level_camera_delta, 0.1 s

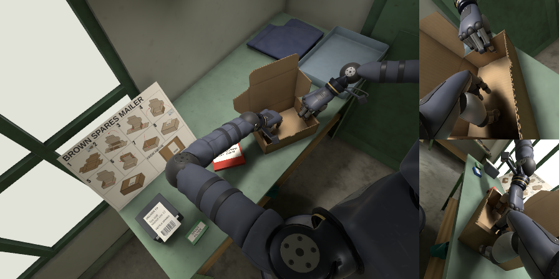R 269 868 573, -22 97 -6, -89 -23 -40, 9, tips 17 28 124, 18 49 120, 5 54 70, -10 44 56, -22 41 51. L 132 891 545, 7 99 8, -75 11 -66, 24, tips 16 -20 125, 15 -74 126, 6 -43 74, -10 -40 67, -22 -39 59. Camera 1712, -12 86 50, 99 14 0

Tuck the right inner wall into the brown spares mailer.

R501518500496501501503t500498500i500502500m500499500r500500501l501499501 L499507501499500500509t502509500i500500500m500500500r500500499l500499500
